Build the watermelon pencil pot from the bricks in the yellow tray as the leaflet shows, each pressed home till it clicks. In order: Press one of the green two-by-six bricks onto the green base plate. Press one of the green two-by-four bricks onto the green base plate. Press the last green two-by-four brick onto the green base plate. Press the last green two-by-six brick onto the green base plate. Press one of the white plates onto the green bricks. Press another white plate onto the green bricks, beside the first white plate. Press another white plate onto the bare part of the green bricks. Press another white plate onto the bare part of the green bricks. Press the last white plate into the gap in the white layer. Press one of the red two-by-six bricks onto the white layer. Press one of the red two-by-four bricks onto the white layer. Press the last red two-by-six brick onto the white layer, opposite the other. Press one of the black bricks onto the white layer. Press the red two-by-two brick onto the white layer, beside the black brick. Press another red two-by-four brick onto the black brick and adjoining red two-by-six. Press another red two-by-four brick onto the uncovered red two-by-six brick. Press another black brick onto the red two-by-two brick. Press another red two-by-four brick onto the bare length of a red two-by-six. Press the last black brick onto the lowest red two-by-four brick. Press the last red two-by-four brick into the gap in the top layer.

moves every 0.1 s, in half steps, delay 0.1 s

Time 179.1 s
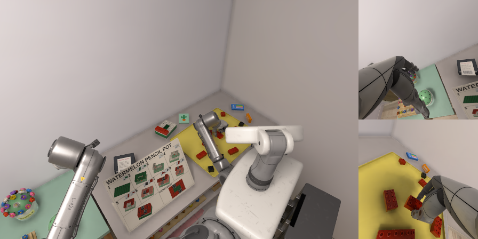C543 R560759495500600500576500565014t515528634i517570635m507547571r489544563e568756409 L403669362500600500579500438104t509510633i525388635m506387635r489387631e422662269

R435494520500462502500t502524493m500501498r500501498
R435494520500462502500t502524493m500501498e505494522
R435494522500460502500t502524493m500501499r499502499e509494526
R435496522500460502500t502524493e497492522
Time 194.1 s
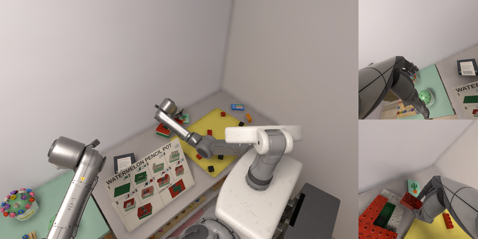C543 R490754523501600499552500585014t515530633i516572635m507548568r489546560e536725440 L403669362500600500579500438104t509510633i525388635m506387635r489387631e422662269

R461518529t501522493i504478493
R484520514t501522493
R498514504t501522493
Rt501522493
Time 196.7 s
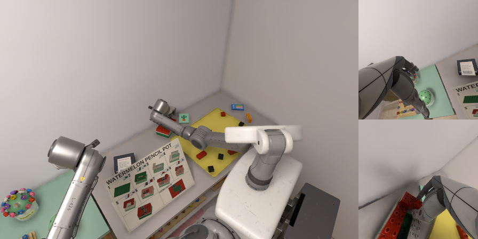C543 R481762531503600500545499589014t515530633i518572635m507548568r489546560e530715444 L403669362500600500579500438104t509510633i525388635m506387635r489387631e422662269

R502512496t503522493
R502508496t503522493
Rt503522493
R502500498t503522494
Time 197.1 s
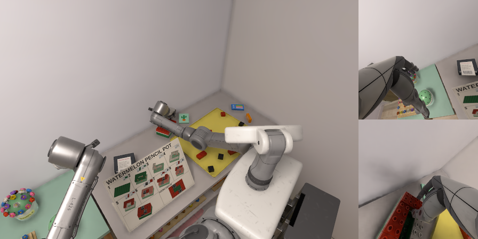C543 R480764531502600500545499589014t515530633i518572635m507548568r489546560e529716444 L404669362500600500579500438104t509510633i525388635m506387635r489387631e422662269

Rt503522494
R502500498500498500500t503522493
hold
R504500498500500500500
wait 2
R504498498
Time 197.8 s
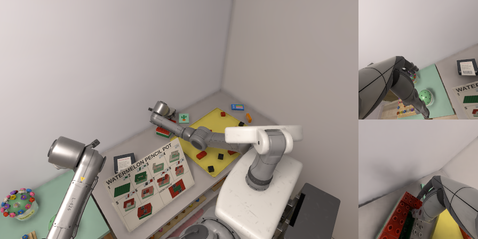C543 R480764531503600500545499589014t515531633i518572635m507548568r489546560e530716444 L403669362500600500579500438104t509510633i525388635m506387635r489387631e422662269

R504496498500498500500
hold
R502496500
R502498500
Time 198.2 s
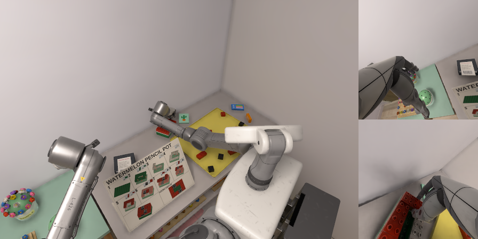C543 R480764531503600500544498590014t515531633i518572635m507548568r489546560e530716443 L403669362500600500579500438104t509510633i525388635m506387635r489387631e422662269

R502500500
R504502500
hold
hold
hold
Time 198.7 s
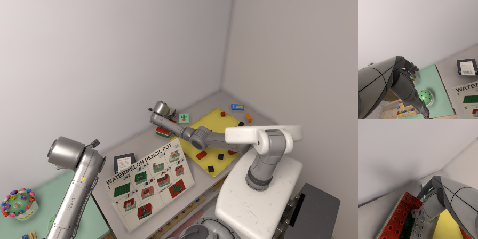C543 R480765531503600500544498590014t515530634i518572635m507548568r489546560e530716444 L403669362500600500579500438104t509510633i525388635m506387635r489387631e422662269

hold
R504506500t505528490i503472489
R504514498t505529490i504471489
R504522498t505529489
R504528498t505529489
R502534500t505528490i499470488
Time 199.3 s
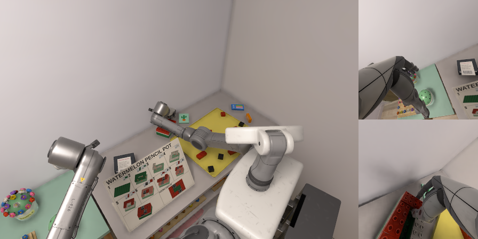C543 R480765531503600501544498590013t515531633i522572635m507548568r489546560e529716444 L404669362500600500579500438104t509510633i525388635m506387635r489387631e422662269

R502536500t503528490
R502534498t503528489
R504536498t503528490
Rt503528490
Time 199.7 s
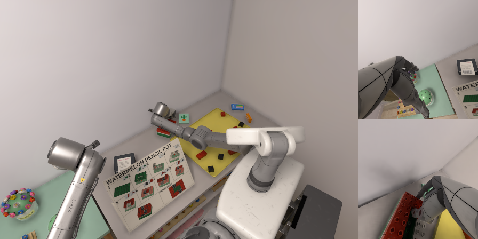C543 R480766531502600502544497590013t516531633i520572635m507548568r489546560e529714444 L404669361500600500579500438104t509510633i525388635m506387635r489387631e422662269

Rt503529490
Rt503529490i501471489
Rt503529490
Rt503529490
Rt503529489
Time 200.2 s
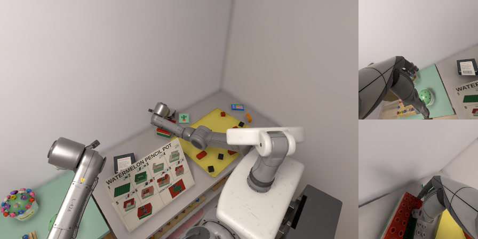C543 R480767532502600502543497590013t515530633i516571634m507548568r489546560e529714444 L404669362500600500579500438104t509510633i525388635m506387635r489387631e422663269

R506530494t502523493i504478493
R506514494t500508498i501492498
R506500494t500499500i499500500
R506498496i499500500
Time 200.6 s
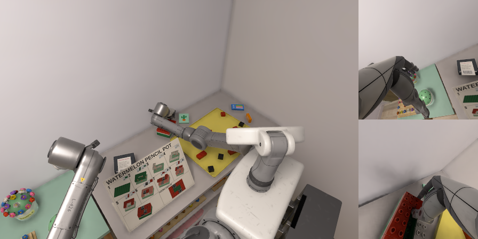C543 R480766531502600501543498590014t515530633i517572635m507548568r489546560e529715444 L404669362500600500579500438104t509510633i525388635m506387635r489387631e422662269

Rt500499500
R506496494i500501500
R504494496t500498500i500502500
R502484498t499496500i500504500
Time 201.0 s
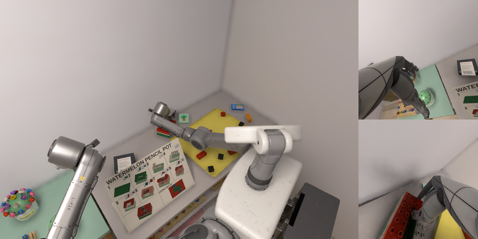C543 R480766531503600500544498590017t515528633i516574635m507548568r489546560e530716444 L403669362500600500579500438104t509510633i525388635m506387635r489387631e422662269

R506470500t499497500
R520454499t499497500m500499504r500499503
R538444499t499497500i500502500m500499506r500498506
R568458500500502500500t499496501i500503501m500500506r500498508
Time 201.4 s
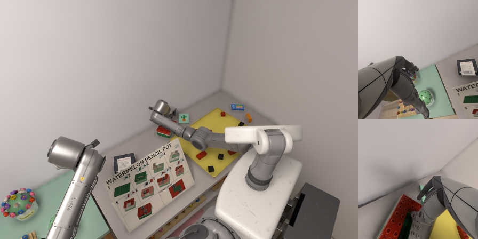C543 R482760531503600501544498590022t514524633i516578635m507548569r489546561e531717444 L403669362500600500579500438104t509510633i525388635m506387635r489387631e422662269

R596482500500504500500m500500507r500498507
R610498503500504500500m500500506
R610504503498504500500m500499504r500500503
R610506501498504500500m500500502e568542500
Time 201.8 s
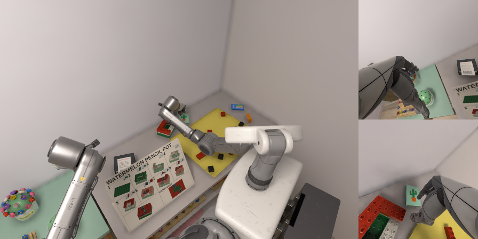C543 R500755531502600501546498589028t514520634i516581636m507547578r489543570e543728443 L404669362500600500579500438104t509510633i525388635m506387635r489387631e422662269

R608504501500504500500e570538500
R610504501500504500500m500500501
R610504501498504500500m500500501
R608502501498504500500
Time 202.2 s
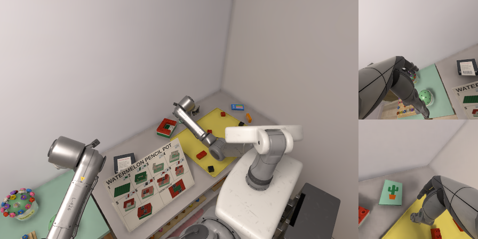C543 R524756531501600501548499588028t514520634i516581636m507547579r489544571e559738442 L404669362500600500579500438104t509510633i525388635m506387635r489387631e422662269

R606502501500504500500
R606504501500504498500
R608504501500504498500
R608504501500504500500
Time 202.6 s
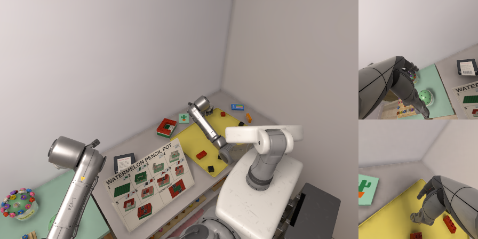C543 R547757532501600500550499586028t514520634i516581636m507547580r489544571e572744440 L404669362500600500579500438104t509510633i525388635m506387635r489387631e422662269

R608502501500504500500e566512496
R608502501500504500500e566508496
R606502501500504500500e560506494
R606502501500504500500e558504491
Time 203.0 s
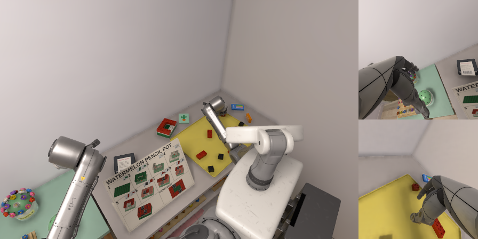C543 R571758532501600500553499585028t514520634i516581636m507547580r489544571e587747438 L404669362500600500579500438104t509510633i525388635m506387635r489387631e422662269

R606504499500504500500e558502491
R606502499500504500500e558500491
R604504501500504500500
R596512500500504500500
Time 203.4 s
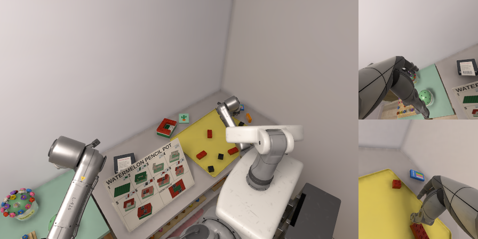C543 R594759532500600500555500583028t514520634i516581636m507547580r489544571e601748435 L404669363500600500579500438104t509510633i525388635m506387635r489387631e422662269

R580520498500504500500
R552524497
R524522499
R506514498
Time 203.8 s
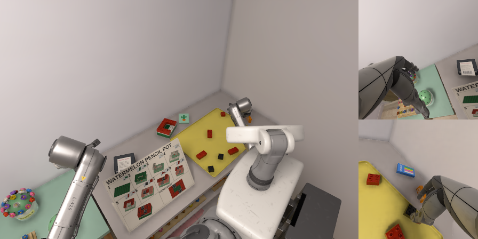C543 R611763533500600500557501582028t514520634i516581636m507547580r489544571e610748433 L404669363500600500579500438104t509510633i525388635m506387635r489387631e422662269

hold
hold
hold
hold
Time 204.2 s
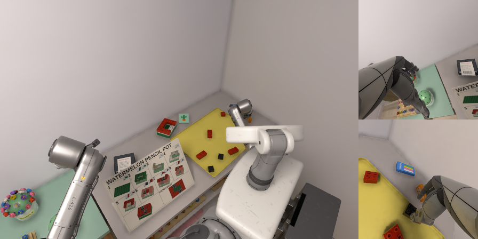C543 R612765533500600500557500582028t514520634i516581636m507547580r489544571e610748432 L404669363500600500579500438104t509510633i525388635m506387635r489387631e422662269

hold
hold
R498498498
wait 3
R498506498
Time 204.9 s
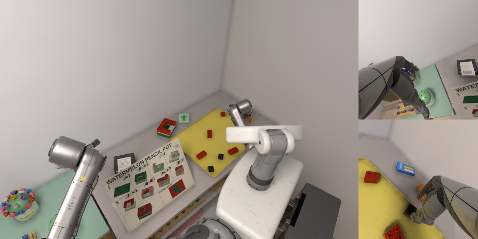C543 R611765533500600500557500582028t514520634i516581636m507547580r489544571e610748432 L404669363500600500579500438104t509510633i525388635m506387635r489387631e422662269

R496514498
R496522496
R498526496t500502500i500497500
R500524498t501505500i500494500
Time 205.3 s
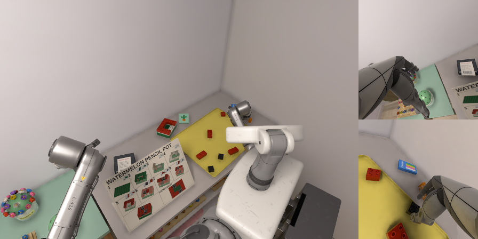C543 R610769532500600500557500582028t514520634i516581636m507547580r489544571e609749431 L404669363500600500579500438104t509510633i525388635m506387635r489387631e422662269

R500518498t501505500i500494500
Rt501505500i500493500
R502502498t501504500i500493500
Rt500502500i501495499
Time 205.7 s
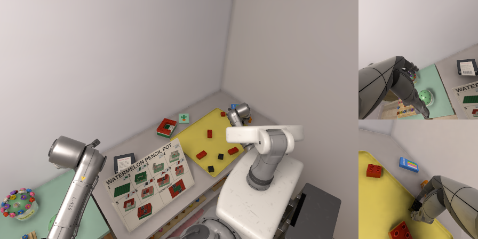C543 R610772532500600500557500582020t514525634i516575636m507547580r489544571e609750429 L404669363500600500579500438104t509510633i525388635m506387635r489387631e422662269

Rt501510498i502488497m500500498r500500498
Rt501519495i503480494m500500496r500500497
R500498498t502525493i503475492r500500497
R500488496t502522493i504476492m500500497r500500497
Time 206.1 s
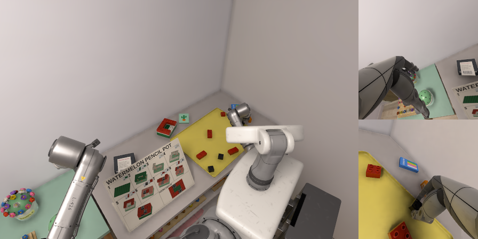C543 R610772533500600500557500582016t515528634i516572635m507547577r489544569e609750429 L404669363500600500579500438104t509510633i525388635m506387635r489387631e422662269

R498474498t502524493i504476492m500500497r500500497
R486450498500496500500t502524493m500500497r500500497
R468436493500488500500t502523493m500500497r500500497e499490520
R440450488500476500500t502524493m500500497r500501497
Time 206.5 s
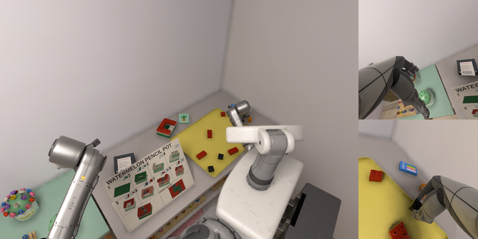C543 R608765532500600500555500583015t515528634i516571635m507547573r489544565e608749431 L404669363500600500579500438104t509510633i525388635m506387635r489387631e422662269

R418472486500466500500t502524493m500500497r500501497
R406486486500464502500t502524493m500500497r500501497
R404490486500462502500t502524493m500501497r500501498
R404492486500462500500t502524493
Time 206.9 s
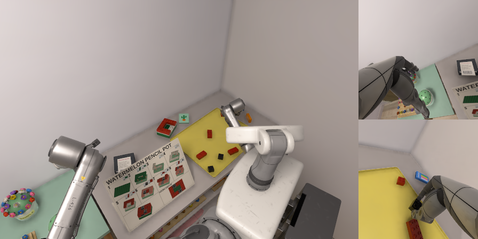C543 R590759529500600500533500594015t515528634i516571635m507547570r489545561e606749431 L404669363500600500579500438104t509510633i525388635m506387635r489387631e422662269

R406494484498462502500t502524493m500501499r500502499
R406494484498462502500t502524493
R406492486500462502500t502524493
R406492486500462502500t501524493
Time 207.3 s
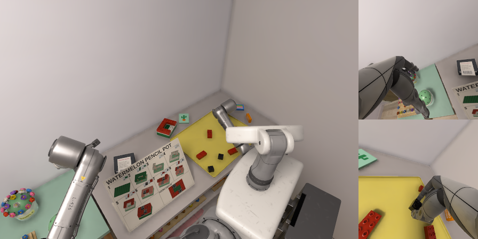C543 R569758526501600500505500600015t515528634i516571635m507548568r489547560e601750432 L404669363500600500579500438104t509510633i525388635m506387635r489387631e422662269

R406492486500462502500t501524493e480492515
R406492486500462502500t501524493e480492517
R406492486500464502500t501524493e473492519
R406492486500464502500t501524493
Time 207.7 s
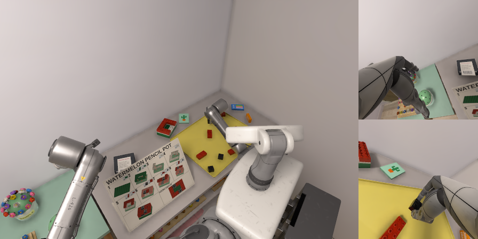C543 R548757523501600500476500597015t515528634i516571635m507548568r489547560e597748435 L404669362500600500579500438104t509510633i525388635m506387635r489387631e422662269

R406492486500462502500t501524493
R406492486500462502500t501524493
R408492486500462502500t501524492
R408492486500462502500t501524492
